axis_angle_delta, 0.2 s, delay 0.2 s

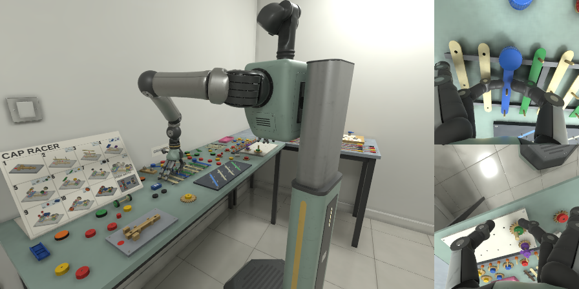R 348 -442 113, 1 0 -100, 11 99 0, 41, tips 0 -31 145, 23 102 129, 0 28 146, -23 102 129. L 546 196 10, -1 2 -100, 19 -98 -2, 9, tips 0 16 129, 23 -96 135, 0 -12 131, -23 -96 135. Base. Camera -343 751 460, 69 -67 -27, -70 -71 -1

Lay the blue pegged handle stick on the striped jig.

right position: 0.0 0.0 0.0; rotation: 0.57 0.20 -0.79 0.1; gripper: 4.2; thumb: 0.0 0.0 0.0; index: 0.0 0.1 0.0; middle: 0.0 0.0 0.0; ring: 0.0 0.1 0.0
left position: -2.2 -0.9 4.7; rotation: 0.04 0.00 1.00 17.5; gripper: 0.0; thumb: 0.0 -0.3 -0.1; index: 0.0 0.8 0.5; middle: 0.0 0.4 -0.2; ring: 0.0 0.8 0.5
base: 0.0 0.0 0.0
